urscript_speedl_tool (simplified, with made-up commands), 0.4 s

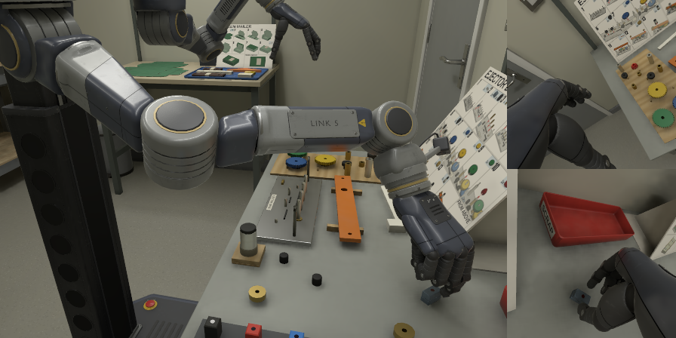R 259 390 440, 0 100 0, 49 0 -87, 13, tips 15 27 124, 15 66 125, 6 44 74, -10 40 65, -21 39 59. L 109 155 1087, 0 100 0, -97 0 24, 96, tips 15 12 123, 21 -106 124, 4 -106 125, -13 -107 122, -28 -104 102. Base. Camera 426, -1 42 91, 100 2 0

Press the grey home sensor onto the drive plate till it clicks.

right: speedl(in_tool([0.002, 0.000, 0.034, 0.00, 0.00, 0.00]), a=5)
right: rq_move(239)
right: set_thumb([0.000, 0.010, -0.001])
right: set_index([0.000, -0.012, 0.000])
right: set_middle([-0.002, 0.000, 0.002])
right: set_ring([0.000, 0.000, 0.000])
right: set_little([0.000, 0.000, 0.000])
left: speedl(in_tool([0.000, 0.000, 0.000, 0.00, 0.00, 0.00]), a=5)
left: rq_move(0)
left: set_thumb([0.000, 0.000, 0.000])
left: set_index([0.000, 0.000, 0.000])
left: set_middle([0.000, 0.000, 0.000])
left: set_ring([0.000, 0.000, 0.000])
left: set_little([0.000, 0.000, 0.000])
set_base([0.000, 0.000, 0.000])
